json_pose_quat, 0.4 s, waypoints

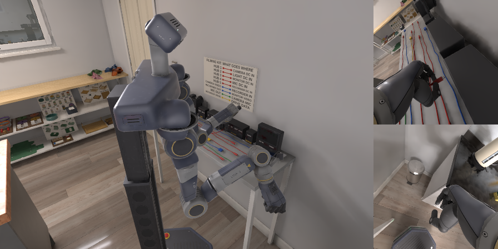R 430 -187 111, -4 21 -98, 46 -86 -20, 6, tips 18 32 106, 18 62 108, 6 44 75, -10 40 66, -21 39 60. L 376 511 43, 14 1 -99, 61 -79 8, 0, tips 18 -39 105, 19 -58 108, 6 -45 62, -10 -43 56, -22 -41 51. Base. Camera 103 -751 835, 1 87 -49, 100 -4 -5
{"right": {"position": [0.430, -0.187, 0.111], "rotation": [0.108, -0.965, -0.239, -0.008], "gripper": 0.006, "thumb": [0.018, 0.032, 0.106], "index": [0.018, 0.062, 0.108], "middle": [0.006, 0.044, 0.075], "ring": [-0.010, 0.040, 0.066], "little": [-0.021, 0.039, 0.060]}, "left": {"position": [0.376, 0.511, 0.043], "rotation": [0.019, 0.944, 0.322, 0.068], "gripper": 0.000, "thumb": [0.018, -0.039, 0.105], "index": [0.019, -0.058, 0.108], "middle": [0.006, -0.045, 0.062], "ring": [-0.010, -0.043, 0.056], "little": [-0.022, -0.041, 0.051]}, "base": [0.000, 0.000, 0.000]}

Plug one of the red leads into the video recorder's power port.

{"right": {"position": [0.429, -0.187, 0.111], "thumb": [0.018, 0.032, 0.107], "middle": [0.007, 0.044, 0.075], "ring": [-0.010, 0.041, 0.066]}, "left": {"position": [0.396, 0.525, 0.043], "rotation": [0.015, 0.942, 0.326, 0.077], "thumb": [0.022, -0.066, 0.082], "index": [0.025, -0.029, 0.084], "middle": [0.006, -0.044, 0.063], "little": [-0.021, -0.041, 0.051]}}
